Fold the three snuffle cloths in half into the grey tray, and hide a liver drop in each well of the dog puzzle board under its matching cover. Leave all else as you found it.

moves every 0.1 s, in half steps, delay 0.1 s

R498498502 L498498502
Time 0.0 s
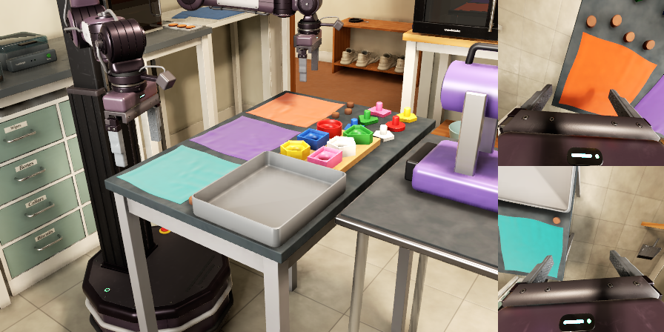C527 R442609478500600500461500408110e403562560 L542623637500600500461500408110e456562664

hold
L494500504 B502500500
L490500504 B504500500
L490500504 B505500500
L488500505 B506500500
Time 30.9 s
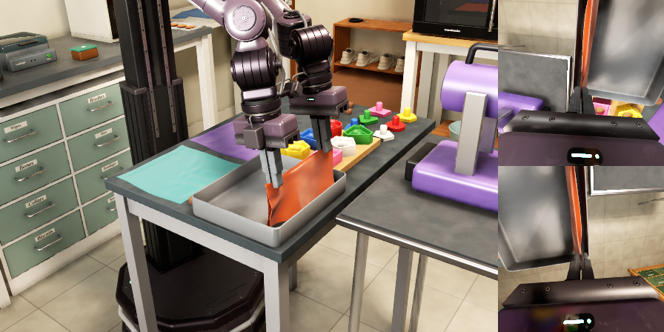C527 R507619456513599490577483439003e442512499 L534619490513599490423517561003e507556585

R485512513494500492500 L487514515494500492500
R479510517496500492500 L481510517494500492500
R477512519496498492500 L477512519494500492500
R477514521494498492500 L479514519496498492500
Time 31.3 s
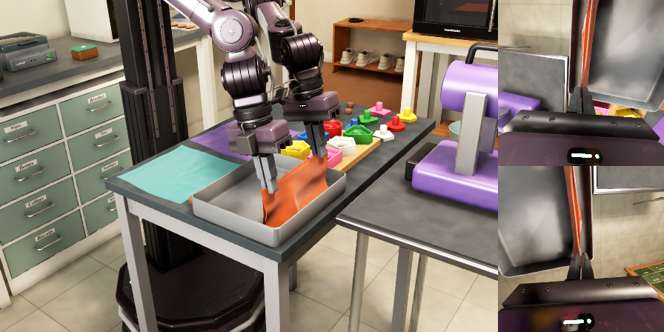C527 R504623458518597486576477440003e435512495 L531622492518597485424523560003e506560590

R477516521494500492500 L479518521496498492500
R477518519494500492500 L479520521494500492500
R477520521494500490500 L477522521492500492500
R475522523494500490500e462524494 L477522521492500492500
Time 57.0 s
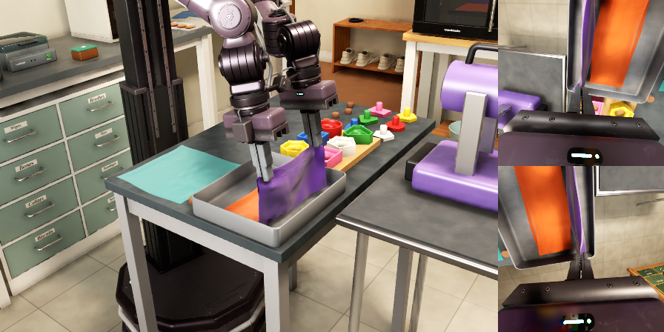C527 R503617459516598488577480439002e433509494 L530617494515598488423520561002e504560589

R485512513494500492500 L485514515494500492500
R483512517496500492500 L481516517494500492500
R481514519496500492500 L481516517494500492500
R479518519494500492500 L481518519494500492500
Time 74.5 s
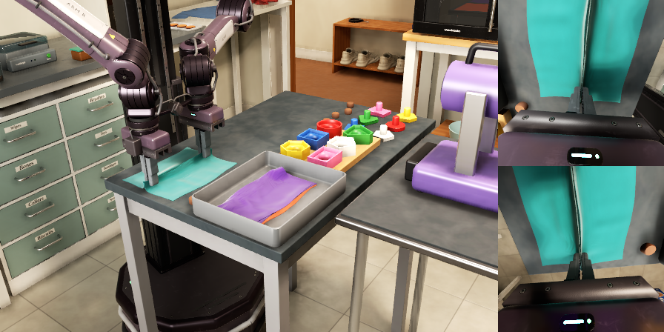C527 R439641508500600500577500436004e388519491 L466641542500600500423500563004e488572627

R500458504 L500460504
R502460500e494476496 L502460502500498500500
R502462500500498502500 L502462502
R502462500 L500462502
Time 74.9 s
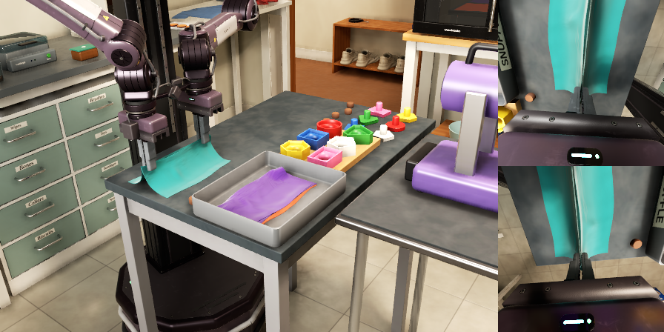C527 R439632508501600500577499437004e384514491 L466632542500600500422500563004e492572627

R502462502500498500500 L500462502
R502462500 L500462504
R504460500 L504462502498498500500
R508458498498500500500 L508460498
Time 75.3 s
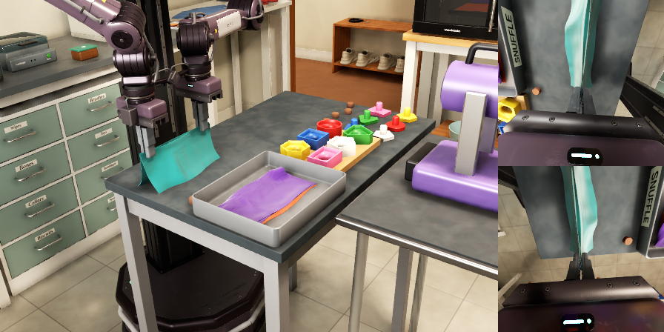C527 R439624508500600500578500438004e381509491 L466623542500600500422500563004e496572626

R512460493 L512458495500500498500
R516460491 L516458491e507500486
R518462489 L520462489e505500486
R521464487500500498500 L521466487500500500500e509498482
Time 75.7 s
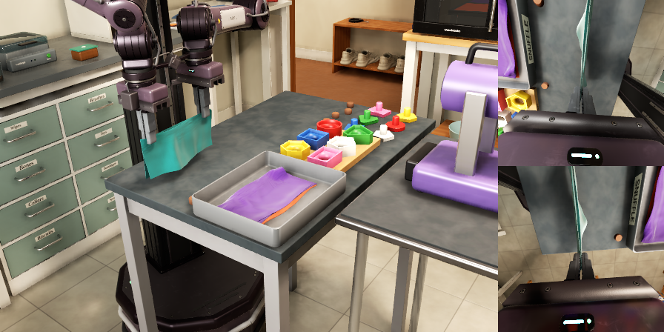C527 R442615506501600500578499438004e380506491 L469614540501600499422501562004e499572624

R523472485 L523472485
R525480483498500500500 L527480483498500498500
R533484478498500498500 L533486478
R541490474498500498500e532492491 L541490474498500498500
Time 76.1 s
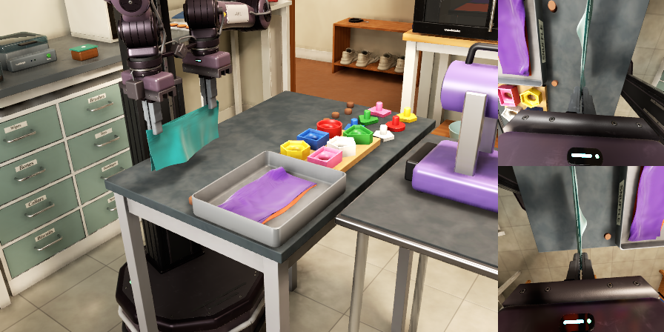C527 R447608502502600499578498438004e382504490 L474608536501600499422502562004e500571620

R547492468496500498500e542492490 L547492468498500496500
R554492461 L554492463498500496500
R560494457498500496500 L560494459
R562494457498500496500 L560496457498500498500
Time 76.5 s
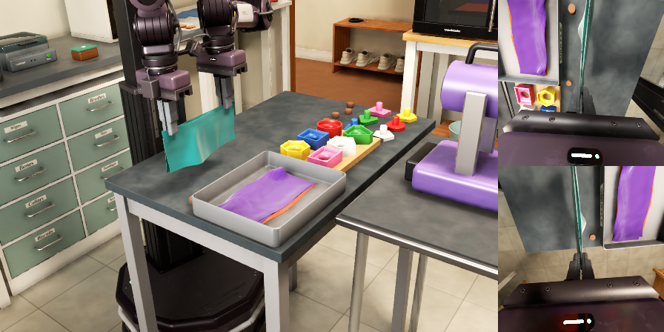C527 R457607495503600497578496438004e390502488 L484606529503600497422504562004e501571615

R558496457498500498500 L560496457496500496500
R560496457496500496500 L560496459496500496500
R560498459 L562498459498500496500
R560500457498500498500e562498501 L562500457498500496500
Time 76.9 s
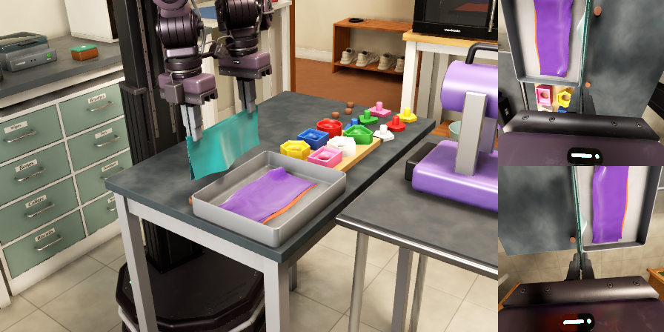C527 R470606484506600496578493438004e401503487 L497606518505600496422506562004e501569609

R564500455498500496500 L564500455
R564500455496500496500 L564500455496500496500
R562502457 L562502457
R556502461496500498500 L556504461498500496500
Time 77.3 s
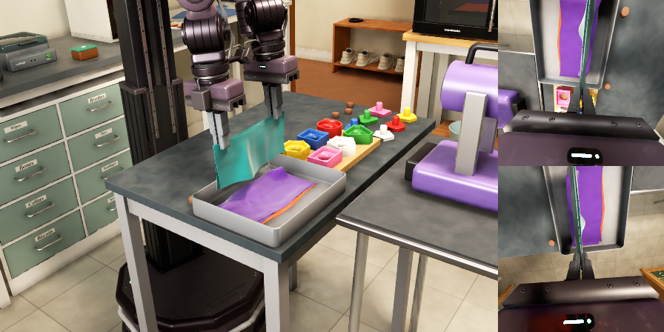C527 R484607474508600495578491438004e414504488 L511606508507600494422509562004e502567600

R547502468496500496500 L549504468498500496500
R537504474 L539504474496500496500
R529506479498500496500 L529504481
R523506483 L525506485498500498500
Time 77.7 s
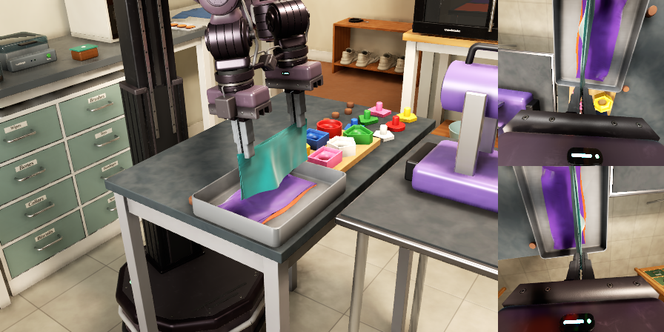C527 R495608465509599493578488438004e425506490 L522608499509599493422512562004e504563593

R519508487498500498500 L521508487498500498500
R520510489496500498500 L519510487498500498500e501480482
R518510489 L518512489498500498500
R514512491498500498500 L514512493498500498500
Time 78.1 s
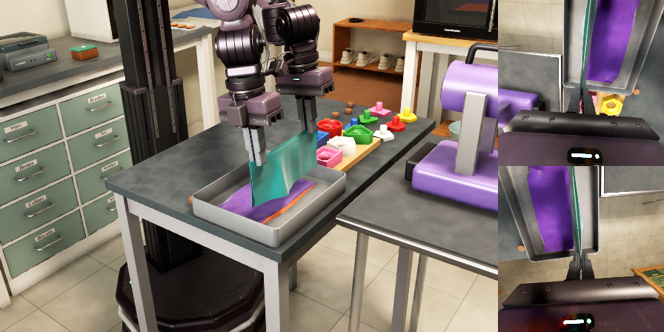C527 R500610461511599492578486438004e430508492 L527610495510599492423513562004e505560589

R508516496 L510514498498500498500
R504512498498500498500 L506512500498500498500
L502506502
hold
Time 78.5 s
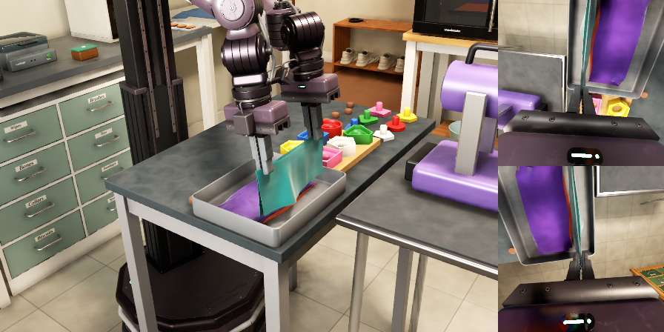C527 R503613459512599491577485439004e433510494 L530613494511599491423515562004e505559588

hold
hold
hold
hold
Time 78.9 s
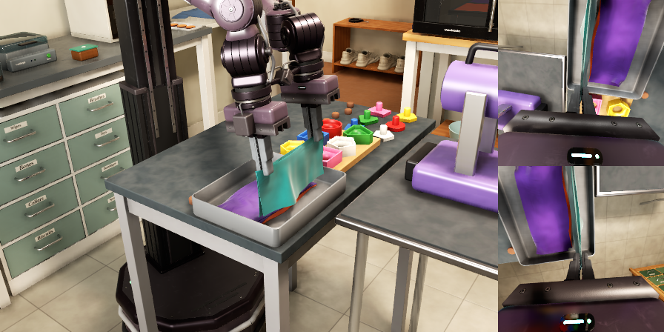C527 R503613459512599490577484439004e433510494 L530613494512599490423515562004e505559588

hold
hold
R496498502
R496500502 L500500504500500498500
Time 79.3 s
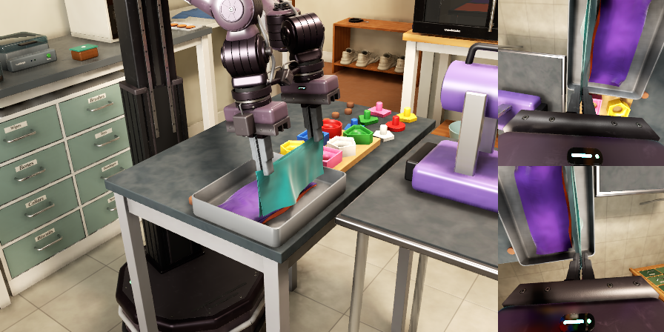C527 R503613459512599490577484439004e433510494 L530613494512599490423515562004e505559588

R498508504498500498500 L500508502498500496500
R498514504496500496500 L500514502496500496500
R498514504496500496500 L500516504498498496500
R498514504496500496500 L498514504498498494500
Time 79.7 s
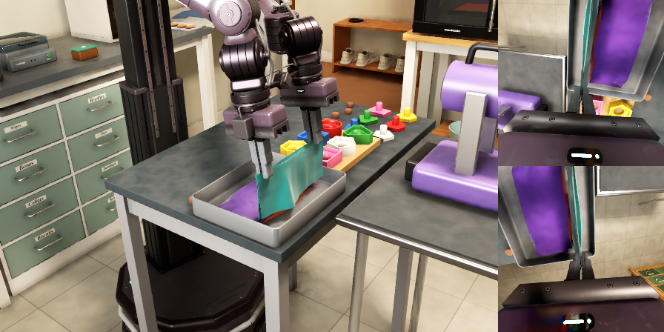C527 R503616459514598489577483439004e432512494 L530615493513598489423517562004e505559589

R494514506496500496500 L496512506496500494500
R490514508496500494500 L492512508494500494500
R488512511496500492500 L489512513494500494500
R485512513496500494500 L487514515496500494500
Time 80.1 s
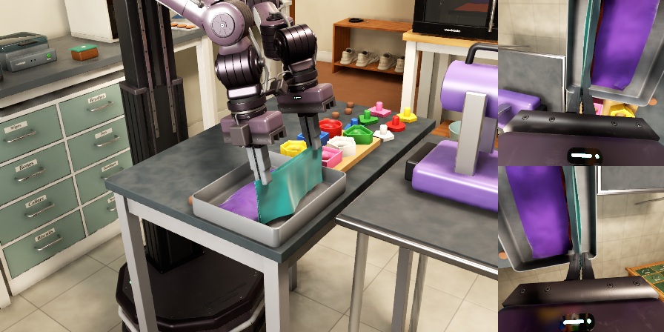C527 R502619460517598486577478440004e429513493 L529619494518597486423522560004e505561591

R483512515496500494500 L485514515496500494500
R483516517494500494500 L483516517496500492500
R481518517494500492500 L483518517494500492500
R479520519494500492500 L481522521494500492500
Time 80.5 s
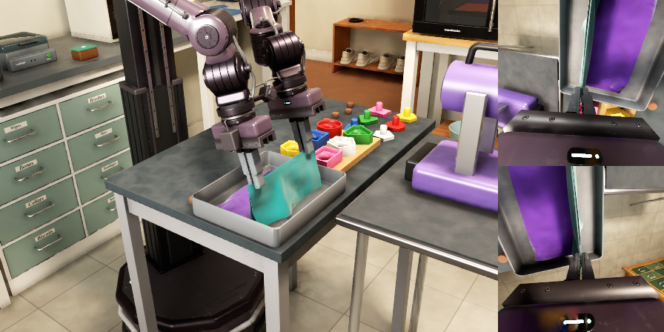C527 R498623463522596483575472440004e422515491 L525622497523596483425528560004e504564596

R477522521494500492500 L477522521494500492500
R475522521494500490500 L477522523494500492500
R475522521492500490500 L477520519492500492500
R477520519494500492500e480508499 L479522521494500492500
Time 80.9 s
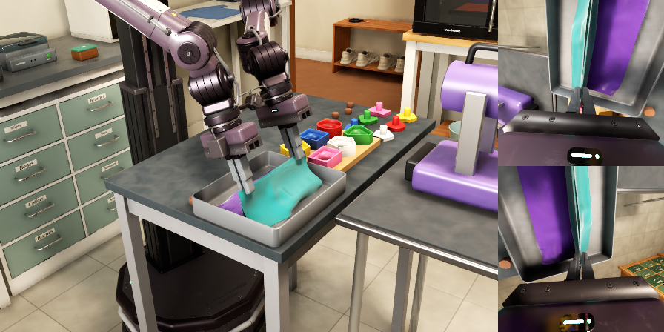C527 R493628467528594478573465442004e414517490 L521627501528593478427536558004e505566602

R479520519494500494500 L481520519496500492500
R481518517494500492500 L481520519496500492500
R479518519496500494500 L481518519494500494500
R481516517496500494500 L479516519494500494500
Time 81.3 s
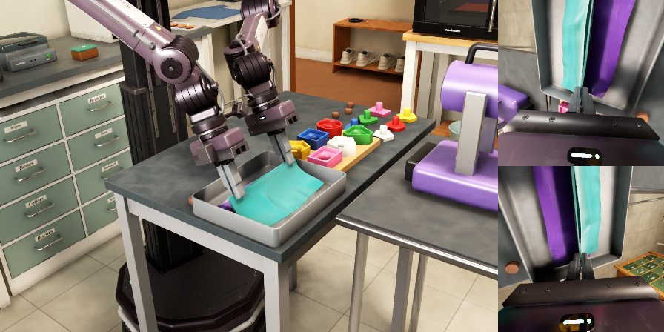C527 R489633470533591474571458444004e408519490 L516633504534591474429542556004e505568606

R481516517494500494500 L481516519496500494500e492502506
R481516519494500494500 L483516517496500494500
R481516515496500492500 L483516517496500492500
R485512513496500494500 L487512515496500494500
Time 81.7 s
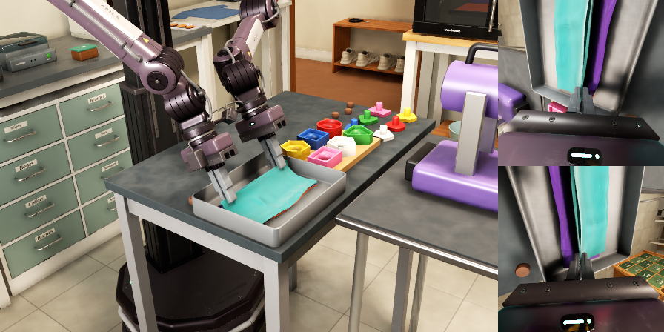C527 R484637474537588470569453445004e404521491 L511636508537588471431548554004e505569609

R492504508
L500500504
hold
hold
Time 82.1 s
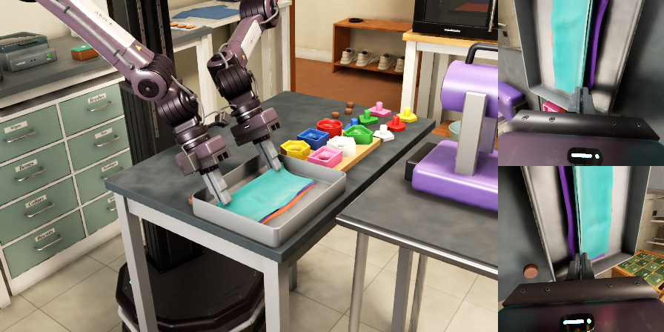C527 R482638475539587469568450446004e402522491 L510638509540586469432550554004e505569610

hold
R500498502500500500505 L498498504500500500505
R500496502500500500512 L498496504500500500512
hold
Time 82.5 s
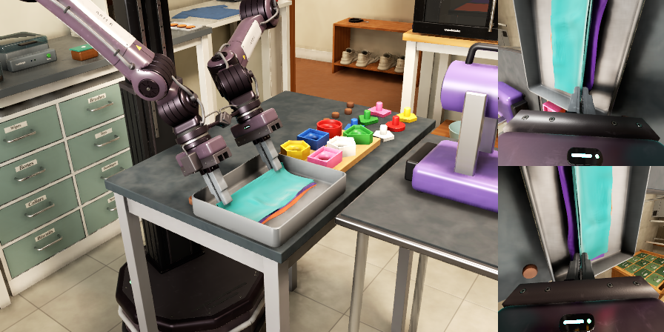C527 R482638475539587469568450446004e402522491 L510638509539586469432550554004e505569610

R500496502500500498520 L500496502500500500520
R500494504 L498494502
L498492502
R500494504 L498494504
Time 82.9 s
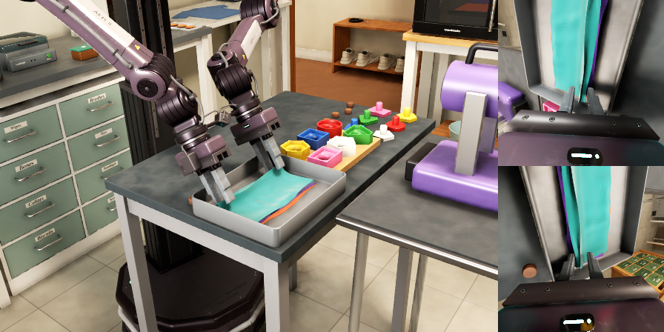C527 R482638475540586469568450446024e401522491 L509638509539587469432550554024e505569610

R498492504 L498494504
R496490506500500502500 L496492506
R494488508500500502503 L494488506502500502503
R492482508502500502500 L492482508
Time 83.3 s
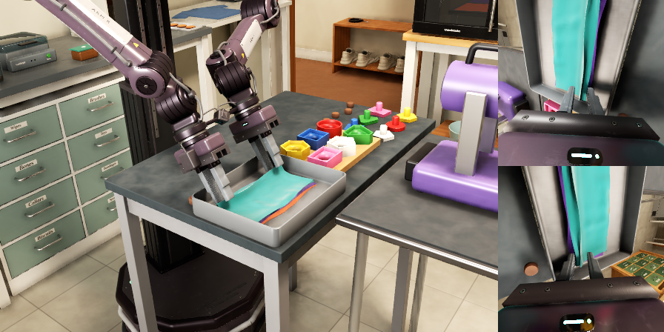C527 R482636476539587469568450446024e400521491 L509636510539587469432550554024e506569611

R490480510502500504505 L490480510500500502505
R488478511 L491478512502500502500
R487476515502500502506 L487476515502500504507
R483470517504500506500 L483470515504500506500
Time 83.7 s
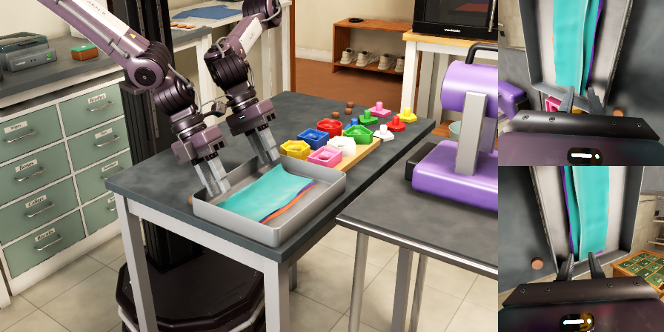C527 R480632477538588470569452446029e398519490 L507633512538588471431548555029e507569611

R479466519506500510500e494474494 L479468519508500510500
R479470519509500512500 L479470519508500510500
R481476517509502512503 L481476519506498510500
R483486513508514508500 L487486517504486510500
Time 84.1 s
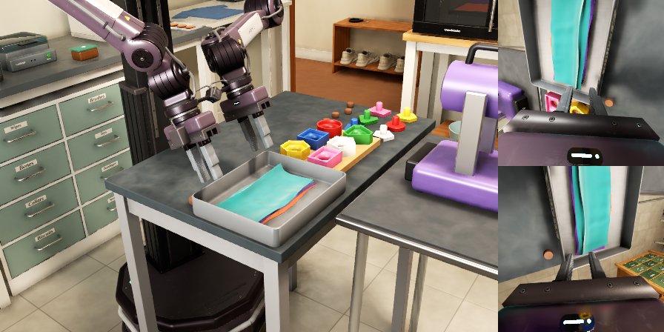C527 R475626481532591475571459443030e395514489 L502626515532591475429541557031e508569613

R486496511510528504500 L493496516500472510503
R486502509510534502500 L495500514498466510500
R488500507508534500500 L497500514498466510500
R490498506508534502500 L497500516498466508500
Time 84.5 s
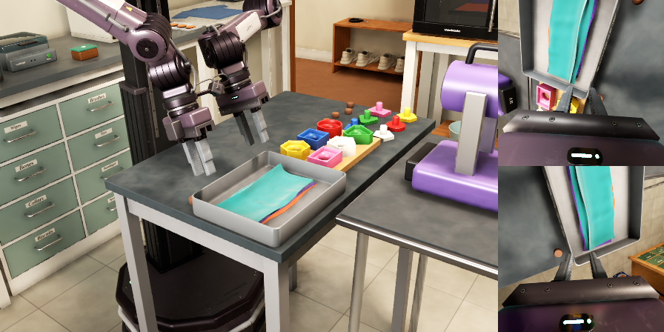C527 R472625483525594477561466429033e394514489 L500625518529594481417534544031e507569612

R488500509508532502503 L495500516498468508503
R490500508508532502500 L497500514498468510500
R490500508510534502500e512506499 L497500514500466510500
R490500508510534502500e512504499 L497500514500466508500
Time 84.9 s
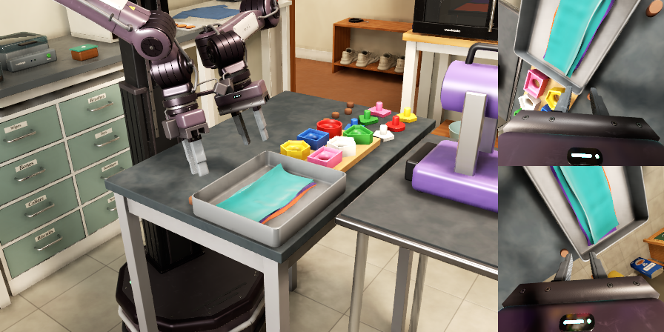C527 R470625484518596477541471414033e394516490 L499625521526596487406528521034e505569611

R492500508508532502500 L499500514498466508500
R492502508508532502500 L499502516498466508500
R490502506508534502500 L499502516498468510503
R490502508508534502500 L499502514498468510500
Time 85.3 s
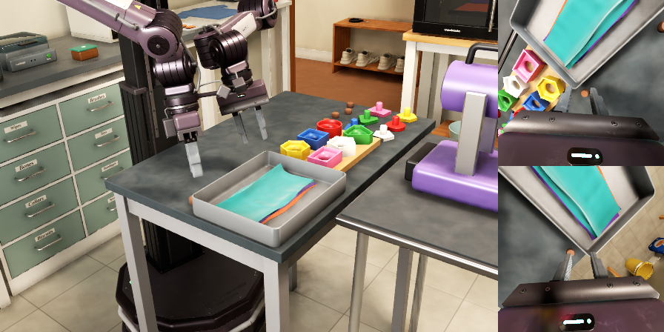C527 R468626485512597480518478404036e396518490 L499626523522597493403522495034e503569609

R492502508508532502500 L497502514498468508500
R494504506510532502500 L497504514498466508500
R494504506510534502503 L499504514498466510500
R494504506508534502500 L501504514500466510500
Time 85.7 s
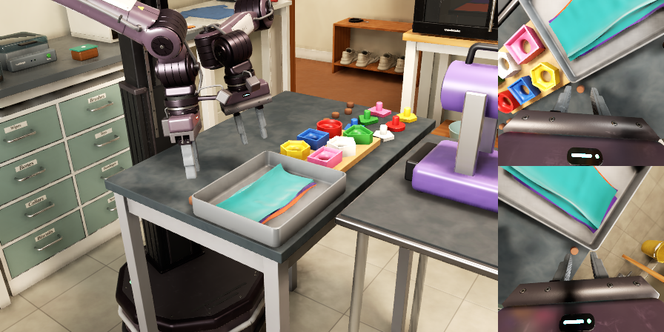C527 R466627486507599485493485401036e397520491 L498626526516599497406515470037e501569609

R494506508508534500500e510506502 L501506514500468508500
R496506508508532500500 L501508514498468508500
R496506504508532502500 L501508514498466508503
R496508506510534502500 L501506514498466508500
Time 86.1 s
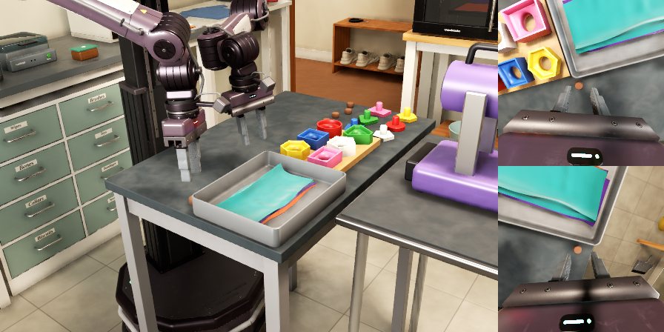C527 R465628487503599490468492406039e398522491 L498628529510600500415508447037e497570610

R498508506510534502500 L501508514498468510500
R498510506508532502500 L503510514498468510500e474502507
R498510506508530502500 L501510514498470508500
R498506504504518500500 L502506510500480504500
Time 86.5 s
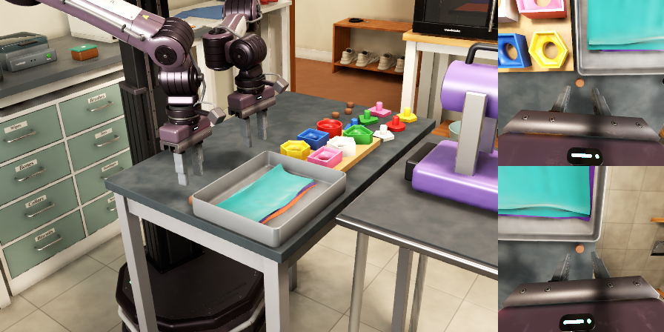C527 R464630488500600497445498417039e399525492 L498630531502600501431502427040e492570611

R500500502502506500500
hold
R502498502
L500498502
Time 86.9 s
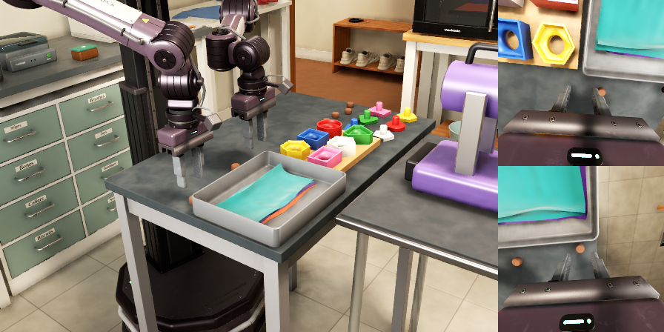C527 R464631488500600500438500422039e399526492 L499631532500600501438501421040e491570612

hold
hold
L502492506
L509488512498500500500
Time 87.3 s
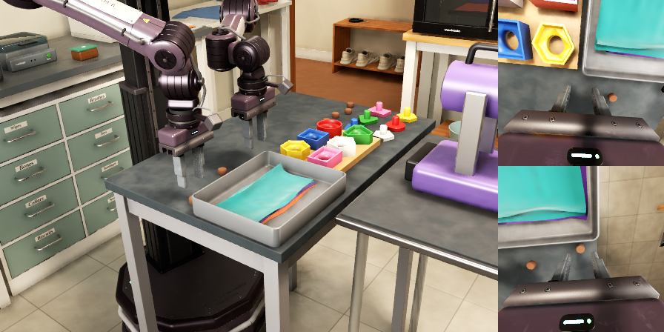C527 R464631488500600500438500422039e400526492 L499631532500600501438501422040e491570612

L517488519
L521490529e523506529
R500500504 L528492537
R500500504498500500500 L534494542500500500497
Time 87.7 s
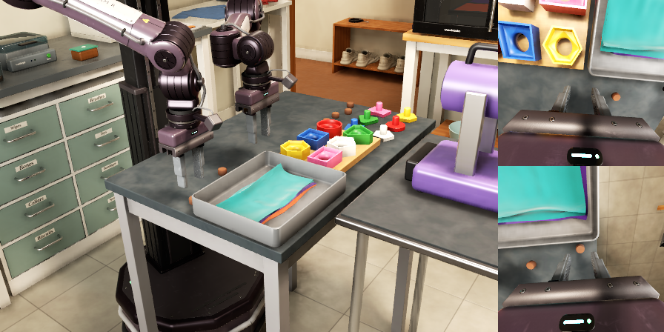C527 R464631488500600500438500422039e400526492 L502629535500600500438500422040e495571616

R500502504 L538494546500500500497
L540496548500500500497e504502550
R500502502 L543498552e497502556
L545496556
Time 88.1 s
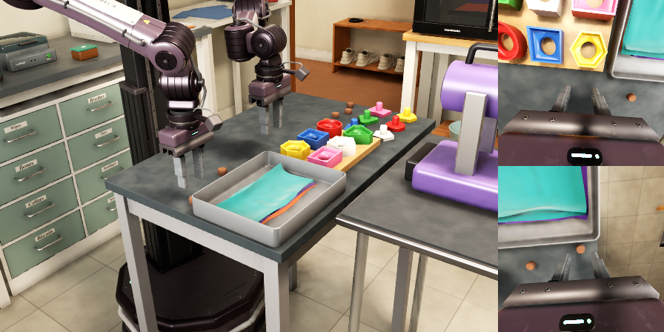C527 R464632488500600499438499422039e400526492 L510628545500600500438500422037e499572626

R500502504 L547496558
R500504504 L549498560
R498508502 L549500560
R498510502 L549500560
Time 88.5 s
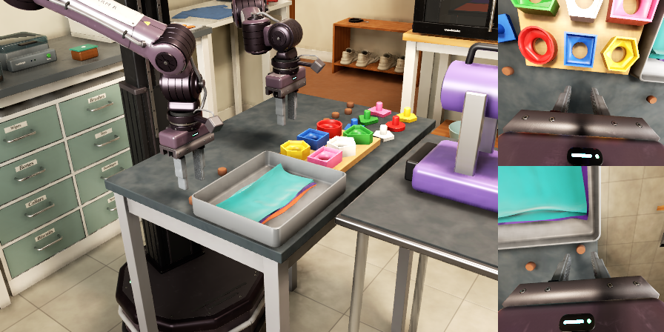C527 R464633488500600499438499422039e400527493 L520628557500600500438500422037e497572638

R500512502 L549500560
R500512502 L549500560
R498512502 L547502558500502500500
R498514502 L545502554
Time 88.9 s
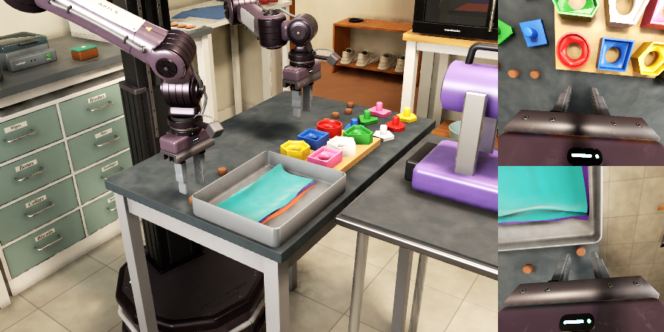C527 R464636488500600499438499422039e401528493 L532628570500600500438500422037e492571644

R500516502 L543502552500500500500
R500514502 L540502550
R500514502 L538502544
R498514502 L534504540
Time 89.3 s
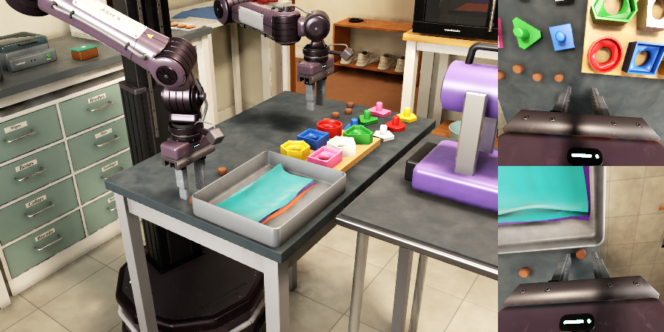C527 R464639488500600499438499422039e402530494 L541628581499600500437499422037e485570645

R498512502 L528510537
R498510500 L523512531
R500508502 L517510521
R500508502 L509506514
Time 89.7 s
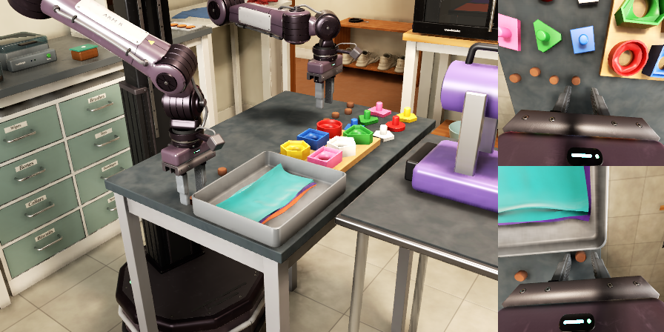C527 R464642488500600499438499422039e403531495 L548630589499600500437500422037e481570642

L504502508
hold
hold
hold
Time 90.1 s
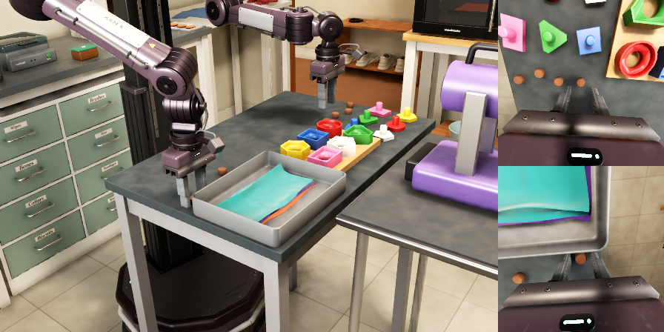C527 R464644488500600499438499422039e403532495 L549631591500600500437500422037e480570641

L498498502498500500500
R500498502500500498497
L498500502
hold
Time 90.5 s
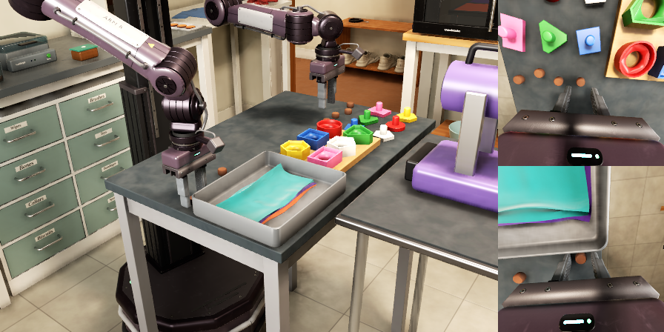C527 R464644488500600499438500422039e403532495 L549631591500600499437499422037e479570641

hold
R498498502500500500497
hold
R498500502500500500497
